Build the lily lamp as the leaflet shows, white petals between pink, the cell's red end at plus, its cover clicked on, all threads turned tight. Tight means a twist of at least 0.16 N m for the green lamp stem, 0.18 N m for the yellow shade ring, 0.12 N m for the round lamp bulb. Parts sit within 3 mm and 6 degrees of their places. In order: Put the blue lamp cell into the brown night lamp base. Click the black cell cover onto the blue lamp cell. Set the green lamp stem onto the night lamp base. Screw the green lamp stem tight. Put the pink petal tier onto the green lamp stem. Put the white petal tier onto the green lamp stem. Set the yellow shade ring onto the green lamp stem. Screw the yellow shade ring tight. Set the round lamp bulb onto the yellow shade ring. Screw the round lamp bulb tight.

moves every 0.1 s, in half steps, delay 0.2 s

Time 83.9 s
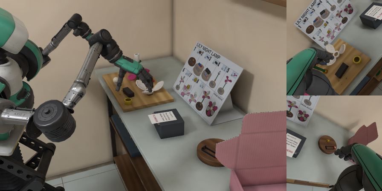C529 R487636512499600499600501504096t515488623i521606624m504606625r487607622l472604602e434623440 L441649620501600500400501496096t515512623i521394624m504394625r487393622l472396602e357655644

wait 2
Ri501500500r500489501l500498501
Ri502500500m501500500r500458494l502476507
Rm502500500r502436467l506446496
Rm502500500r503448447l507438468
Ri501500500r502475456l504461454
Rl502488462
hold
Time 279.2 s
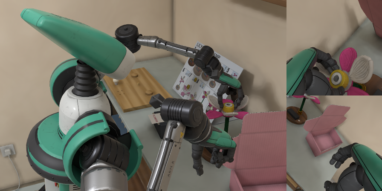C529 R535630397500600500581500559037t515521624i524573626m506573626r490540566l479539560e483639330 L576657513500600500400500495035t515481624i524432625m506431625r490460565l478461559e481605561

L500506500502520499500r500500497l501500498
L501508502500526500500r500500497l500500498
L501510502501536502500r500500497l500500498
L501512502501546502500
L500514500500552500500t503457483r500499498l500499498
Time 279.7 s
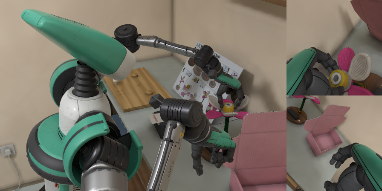C529 R535630397500600500581500559037t515521624i524573626m506573626r490540566l479539560e484640330 L576657513501600500400501507034t515481624i523432625m506432625r491460560l479461555e480606562

L500516500500552500500
L501516502500544500500
L501516502501532502500r499499499l500499499
L501516502501518502500
hold
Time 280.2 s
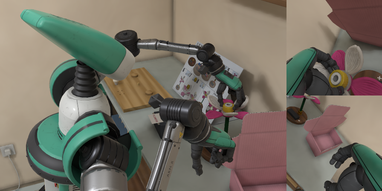C529 R534630397500600500581500559037t515521624i524573626m506573626r490540566l479539560e484640330 L576657512501600500411501545033t514481624i523433625m506432624r491459558l479460552e481612564

Lr500499499l500499499
hold
hold
L501516502500518500500e504506499
L501516502500536500500
L501518502501548502500
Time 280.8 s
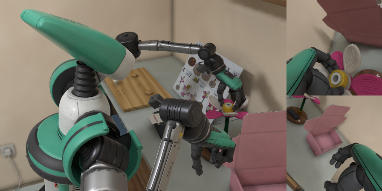C529 R534630397500600500581500559037t515521624i524573626m506573626r490540566l479539560e484640330 L576657512501600500415500552033t514481624i523433625m506432624r490458556l478458551e481613564

L501518502501550502500
L500518500501544502500
L500518500499534503500
L498518501499522503500
Lt499457483m499518492r500499499
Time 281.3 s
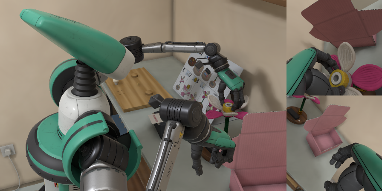C529 R535630397500600500581500559037t515521624i524573626m506573626r490540566l479539560e483639330 L576657512501600500437500578033t518481624i523432626m506433624r490458556l478458551e485617561

hold
hold
L498516501501510502500t497457483m501517493
L498516501501518502500
L497518499501522502500
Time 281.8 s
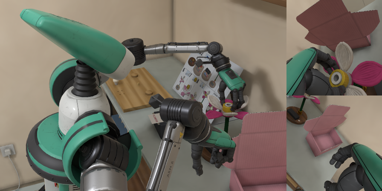C529 R535630397500600500581500559037t515521624i524573626m506573626r490540566l479539560e483639330 L576657512501600499444501583033t518481624i522432626m505434624r490457556l478458551e486618560

L497518499501520502500
L497516499501514502500
Lt496457483
hold
L496516499503504501500
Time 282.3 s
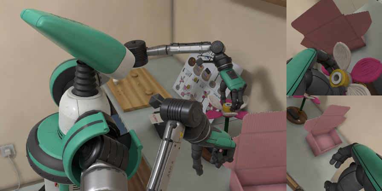C529 R535630397500600500581500559037t515521624i524573626m506573626r490540566l479539560e483639330 L576657512501600499455501589033t518481624i522432626m506434624r490457556l478458551e489620558

hold
Lt495457483
L497514499501502502500t496477494i500512496m500509497
L498512501501498502500t501500500i500500501m500501500
L498510501501496502500t501501500i500499500m500499500
L498504501501496502500t500501500i499498500m500498500
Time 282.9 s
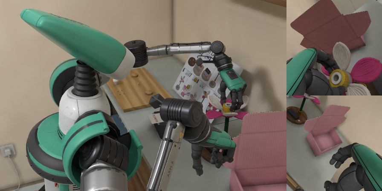C529 R535630397500600500581500559037t515521624i524573626m506573626r490540566l479539560e483639330 L576657512501600500455501590033t517481624i523432626m506434624r490457556l478458551e488620558

L498500501t500501500i499498500m500498500
L498496501500498500500t500502500i499497500m500498500
L498496501t499505500i500491500m500491501r500501504l501502502
L500496500t498505500i501490499m500487500r500501503l500501503
L500494500t498502500i501493499m500490500r500502507l501502506
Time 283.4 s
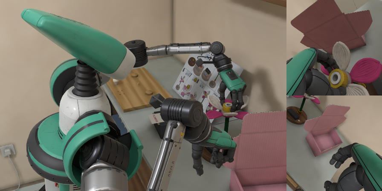C529 R535630397500600500581500559037t515521624i524573626m506573626r490540566l479539560e483639330 L576658512500600500453500588040t518484624i522429626m506430625r490457556l478458551e488620559

L500486500m500496500r500501504l500501504e501484497
L500474500t499499500e501482497
L500462500t499499500r500500502l500500502
L499464498
L500468500r500500502
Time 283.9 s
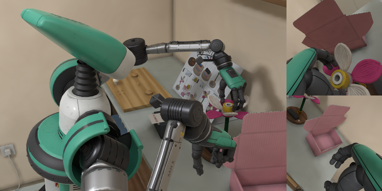C529 R535630397500600500581500559037t515521624i524573626m506573626r490540566l479539560e484640330 L576654512500600500452500588053t515488624i523420625m506419625r490459562l478460557e488617558

L500482500i501500500r500500502l500500501
Ll500500501
hold
Lr500500501
Ll501501501
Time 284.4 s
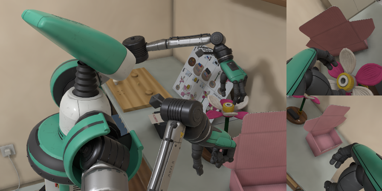C529 R535630397500600500581500559037t515521624i524573626m506573626r490540566l479539560e484640330 L576649512500600500452500588053t515487624i524420625m506419625r490459565l478460559e488615558

L499500503t500497500i500502500m500502500
L490498512500496500500t500495500
L477498523500488500500t501483498i499508500m500507499r500500498l500500498
L456498542500478500500t500497500i500502500m500502500r500501500l500499500
L432500554500472500500t500503500i500499500e414492561
L416498567500466500500r500500501l500500501
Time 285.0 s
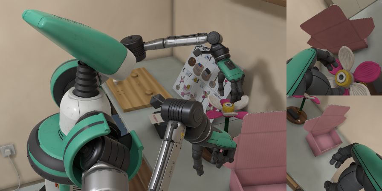C529 R535630397500600500581500559037t515521624i524573626m506573626r490540566l479539560e484640330 L573648515500600500448500585038t515478624i524425625m506424625r490459565l479461559e486615560

L408496569498462501500i500498500
L404500571499460503500
L406500570501460502500
L406498570501460502500
L404498571501460502500
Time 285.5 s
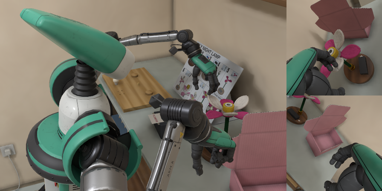C529 R535630397500600500581500559037t515521624i524573626m506573626r490540566l479539560e483639330 L552648532500600500424500565047t515484624i524422625m506423625r490460566l479461560e460615575

L405496573500460500500
L405498573500460500500
L405500573499458503500
L405500573499460504500
L405498573501460502500e399536475
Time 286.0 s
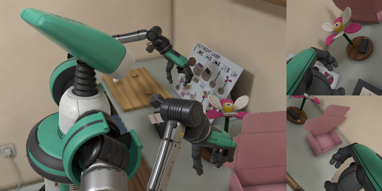C529 R535630397500600500581500559037t515521624i524573626m506573626r490540566l479539560e483639330 L529649550501600500406501534047t515484624i524422625m506423625r490460566l479461560e430621579

L403498573501460502500e405540466
Re504506501 L403500573501460502500e414544461
L406498575501460502500e425540457
L412504579501460502500
L415512584499460503500
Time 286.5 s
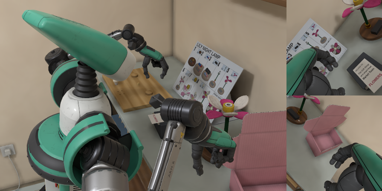C529 R535630397500600500581500559037t515521624i524573625m506573626r490540566l479539560e484640330 L505649568501600500400501500047t515484624i524422625m506423625r490460566l479461560e404631572

L423518592501462502500
L430524595501464502500e464514466
L441530600501468502500e474510475
L449536601501470502500e483506483
L454540602501470502500e490506489
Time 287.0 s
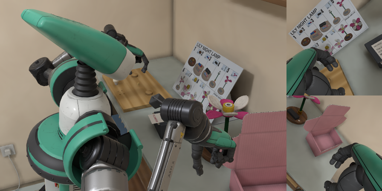C529 R535630397500600500581500559037t515521624i524573626m506573626r490540566l479539560e484640330 L486653590501600500406501467047t515484624i524422625m506423625r490460566l479461560e389637561

L456540601503470501500e496504495
L456542603503470501500
L456542603501472502500
L458540602503472501500
L458540602503470501500e516498514
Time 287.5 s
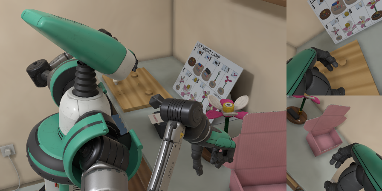C529 R535630397500600500581500559037t515521624i524573626m506573626r490540566l479539560e484640330 L475663616500600499417500444047t515484624i524422625m506423625r490460566l479461560e387638559

L458540602503470501500
L459538604502470499500
L458542602502472499500
L458540602503472501500
L460540602503470501500
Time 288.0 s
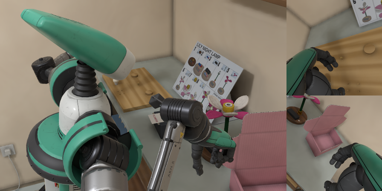C529 R535630397500600500581500559037t515521624i524573626m506573626r490540566l479539560e484640330 L465673642500600499434499425047t515484624i524422625m506423625r490460566l479461560e391636563

L461538599503470501500e550490533
L466542589503474501500e551490530
L473540573504480501500e551492530
L483538547504488501500
L495528521
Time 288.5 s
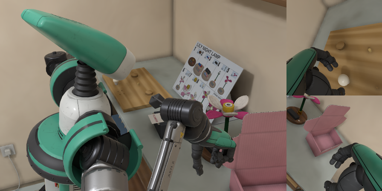C529 R535630397500600500581500559037t515521624i524573626m506573626r490540566l479539560e484640330 L456684666500600499453499412047t515484624i524422625m506423625r490460566l479461560e402633571

L499518504502498499500
hold
hold
hold
hold
L503508497
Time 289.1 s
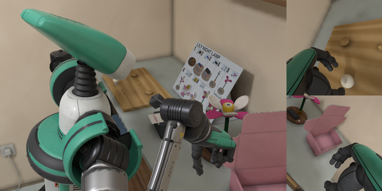C529 R535630397500600500581500559037t515521624i524573625m506573626r490540566l479539560e484640330 L455689670500600500457500410047t515484624i524422625m506423625r490460566l479461560e407632573

L504518492
L504528492
L502532495
L503534497
L501532497
L500526500
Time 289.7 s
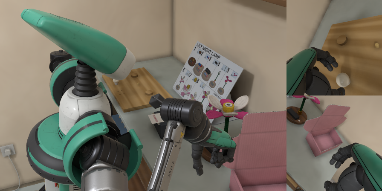C529 R535630397500600500581500559037t515521624i524573626m506573626r490540566l479539560e484640330 L455694669500600500457500410047t515484624i524422625m506423625r490460566l479461560e407633573

L498518501
L500510500
hold
L500500500
hold
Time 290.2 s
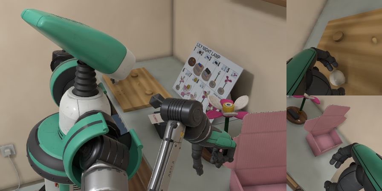C529 R535630397500600500581500559037t515521624i524573626m506573626r490540566l479539560e484640330 L455700669500600500457500410047t515484624i524422625m506423625r490460566l479461560e408633573

hold
Lt500494500i500505500m500504500
hold
Lm500505500
Lt500496500i500504500m500504500
Lt500497500i500504500m500504500
Lt500497500i500504500m500504500
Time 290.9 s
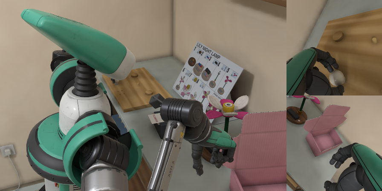C529 R535630397500600500581500559037t515521624i524573626m506573626r490540566l479539560e484640330 L455700669500600500457500410037t515479624i524427625m506427625r490460566l479461560e408633573

Lt500496500i500504500m500504500
Lt500501500i500504500m500504500
Lt499500500i500499500m501500500
Lt500494499i500501500m500502499l500500499
Lt501487497i499502499m500503498r500500497l500500497
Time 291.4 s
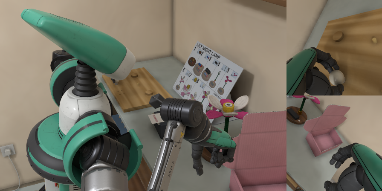C529 R535630397500600500581500559037t515521624i524573625m506573626r490540566l479539560e484640330 L456700669500600500457500410031t515478625i524432625m506432625r490460566l479461560e408633573

Lt502484497i499506499m500506498l501500497
L500492500t501486497m500507498
L500480500i499508498m500508498r500500497l501499498
L507464495l501500498
L516450490500498500500r500500497l500500498
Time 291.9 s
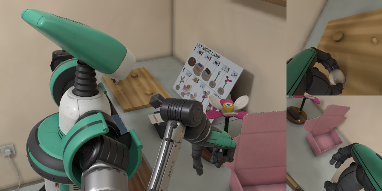C529 R535630397500600500581500559037t515521624i524573626m506573626r490540566l479539560e484640330 L455699669500600500457500410028t515474624i524431625m506431625r490460563l479461557e408633573

L532438478500496500500r500500497l500500498
L554432466500492500500
L571430455500490500500i499507499r499499497l500499498
L578430451500490500500
L580430450498490501500e512498504
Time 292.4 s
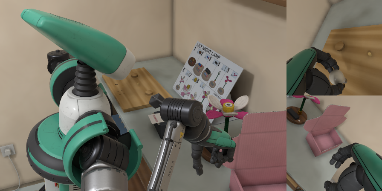C529 R535630397500600500581500559037t515521624i524573625m506573626r490540566l479539560e484640330 L463685664500600500460501408028t515475624i524432625m506432625r491460559l479460554e404632572

L580428450498488501500r500499499l500499499
L580428452498488501500
L580428450498490501500
L578428451498490501500r500499499l500499499
L578428451500488500500
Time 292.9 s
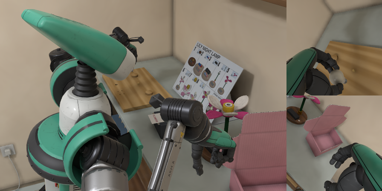C529 R535630397500600500581500559037t515521624i524573625m506573626r490540566l479539560e484640330 L484665650500600500471500404028t515475624i524432626m506432625r490458557l478459552e409629574

L578428451500488500500
L578428451500490500500
L578432446498490501500
L577436442498488501500
L576442434500488500500
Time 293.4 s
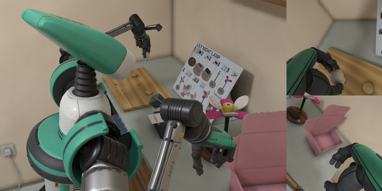C529 R535630397500600500581500559037t515521624i524573626m506573626r490540566l479539560e484640330 L501649638500600501479501402028t515474624i524432626m506432625r490458556l478458551e419625578

L573452427500488500500e562468501
L570464417500488500500e558468500
L565474410498488501500
L563486403498488501500
L559492400500488500500
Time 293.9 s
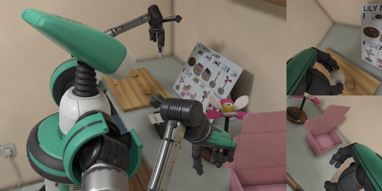C529 R535630397500600500581500559037t515521624i524573626m506573626r490540566l479539560e484640330 L518637620500600501490501401028t515474624i524432626m506432625r490458556l478458551e435618579

L557498399500488500500
L554500397498488501500e557478488
L554498397498488501500
L554498397498488501500
L556500397498490501500e569468473
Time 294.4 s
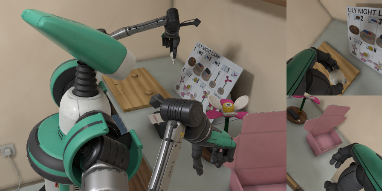C529 R535630397500600500581500559037t515521624i524573626m506573626r490540566l479539560e484640331 L534636592500600501502501400028t515475624i524432626m506432625r490458556l478458551e452612577

L556500397498490501500e569448462
L554496397499488498500e564436453
L554498397499488498500e568442446
L554498397500488500500e568442435
L555498399498488501500e568442424
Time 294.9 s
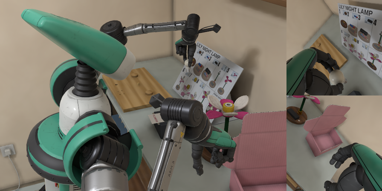C529 R535630397500600500581500559037t515521624i524573625m506573626r490540566l479539560e484640330 L546636569500600500511500401028t515474624i524432626m506432625r490458556l478458551e466603569

L555498399500488500500e564442413
L554496397499490498500e564452407
L554496397499490498500e564472407
L552498398499488498500
L552500398500488500500
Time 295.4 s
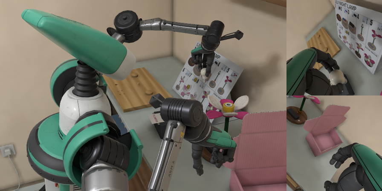C529 R535630397500600500581500559037t515521624i524573626m506573626r490540566l479539560e484640330 L559636543500600500521500402028t515474624i524432626m506432625r490458556l478458551e483589550

L554502397498488501500
L553504406498490501500
L547510419499490498500e549532399
L533518443e531526427
L516524473e519520470
